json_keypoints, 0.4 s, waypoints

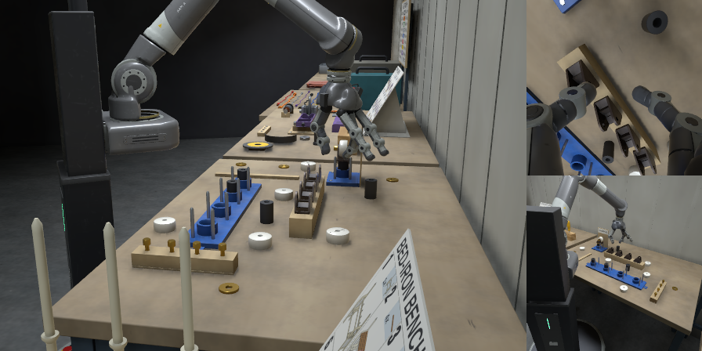R 505 -352 138, 2 5 -100, 37 -93 -4, 43, tips 0 -34 176, 30 124 157, 0 33 178, -30 125 157. Base. Camera -206 -1558 443, 37 89 -26, 92 -39 -1
{"arm": {"points": [502.6, -357.7, 258.1, 492.8, -322.8, 139.4, 516.5, -381.6, 137.1], "thumb": [0.0, -34.1, 175.6], "index": [30.3, 124.2, 157.0], "middle": [0.0, 32.6, 178.0], "ring": [-30.3, 124.8, 156.6]}, "base": [0.0, 0.0, 0.000]}

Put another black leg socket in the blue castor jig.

{"arm": {"points": [598.1, -377.8, 209.8, 591.7, -346.8, 89.7, 604.6, -409.3, 89.8], "thumb": [0.0, -34.2, 175.5], "index": [30.3, 124.4, 156.8], "middle": [0.0, 31.9, 177.9], "ring": [-30.3, 124.0, 157.4]}, "base": [0.2, 0.0, 0.000]}
